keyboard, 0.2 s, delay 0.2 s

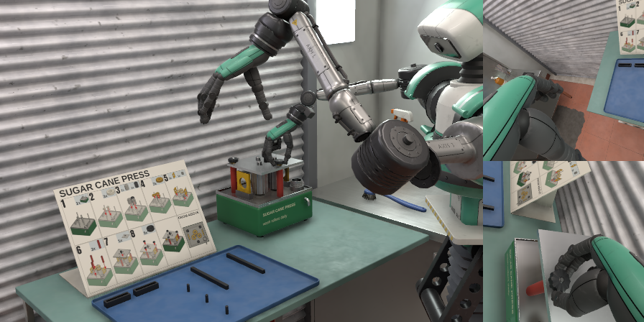R 102 510 1845, 1 100 1, -100 1 -10, 23, tips 13 27 124, 24 67 126, 6 65 125, -10 40 61, -21 40 55. L -18 213 1113, 0 100 0, 100 0 -7, 96, tips 15 12 123, 21 -106 124, 4 -106 125, -13 -107 122, -28 -104 102. Base. Camera 739, -1 26 96, 100 4 0

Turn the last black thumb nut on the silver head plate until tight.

R> e2 x13 thumb -4 -14 3 index 1 8 2 middle 0 7 3 ring 0 0 1 little 0 0 2
